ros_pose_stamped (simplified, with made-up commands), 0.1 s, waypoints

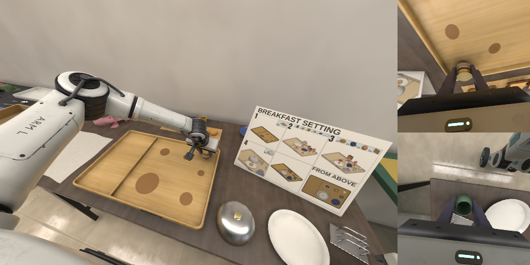R 293 -404 850, 0 0 -100, 0 100 0, 47. L 592 121 861, 42 -5 -91, 10 100 -1, 43. Base. Head 17 40. Camera 151 25 1376, 73 22 -64, 29 -96 0
right_pose: {position: {x: 0.2929, y: -0.4040, z: 0.8501}, orientation: {x: 0.001, y: 1.000, z: 0.001, w: 0.001}}
right_gripper: {position: 0.0472}
left_pose: {position: {x: 0.5923, y: 0.1208, z: 0.8608}, orientation: {x: 0.047, y: 0.975, z: -0.013, w: 0.215}}
left_gripper: {position: 0.0430}
base: {forward: 0.0000, left: 0.0000, turn_left: 0.000}
head: {pan: 0.299, tilt: 0.700}

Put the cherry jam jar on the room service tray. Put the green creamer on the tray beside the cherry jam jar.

right_pose: {position: {x: 0.2928, y: -0.4038, z: 0.8505}, orientation: {x: 0.001, y: 1.000, z: 0.000, w: 0.000}}
right_gripper: {position: 0.0424}
left_pose: {position: {x: 0.5923, y: 0.1207, z: 0.8594}, orientation: {x: 0.046, y: 0.976, z: -0.010, w: 0.214}}
left_gripper: {position: 0.0383}
base: {forward: 0.0000, left: 0.0000, turn_left: -0.001}
head: {pan: 0.296, tilt: 0.700}
